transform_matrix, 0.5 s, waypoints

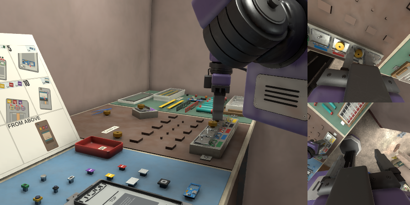R 337 -258 308, 0 0 -100, 0 -100 0, 94. L 343 19 52, 0 0 -100, 76 -65 0, 31. Base. Camera -241 587 252, 84 -50 -21, -50 -86 3
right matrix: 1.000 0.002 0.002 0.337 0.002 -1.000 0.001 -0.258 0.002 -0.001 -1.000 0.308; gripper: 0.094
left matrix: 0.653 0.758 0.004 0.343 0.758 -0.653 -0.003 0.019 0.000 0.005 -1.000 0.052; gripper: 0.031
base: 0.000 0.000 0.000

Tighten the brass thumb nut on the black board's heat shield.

right matrix: 1.000 0.002 0.003 0.338 0.002 -1.000 -0.001 -0.258 0.003 0.001 -1.000 0.307
left matrix: 0.782 0.624 0.002 0.342 0.624 -0.782 -0.002 0.019 0.000 0.003 -1.000 0.053; gripper: 0.012
